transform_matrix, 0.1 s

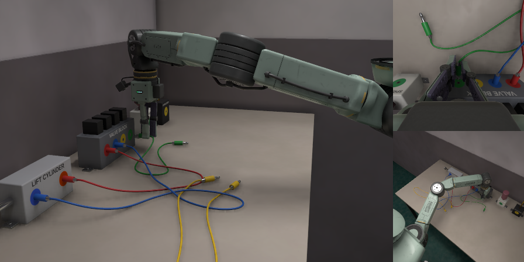R 841 -113 56, 0 0 -100, 1 100 0, 11. Base. Camera 408 936 380, 26 -93 -28, -96 -27 0
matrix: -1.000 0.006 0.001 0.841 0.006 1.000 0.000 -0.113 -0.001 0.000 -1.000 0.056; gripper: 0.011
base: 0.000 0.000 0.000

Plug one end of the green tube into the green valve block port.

matrix: -1.000 0.007 0.002 0.842 0.007 1.000 0.001 -0.112 -0.002 0.001 -1.000 0.056; gripper: 0.000
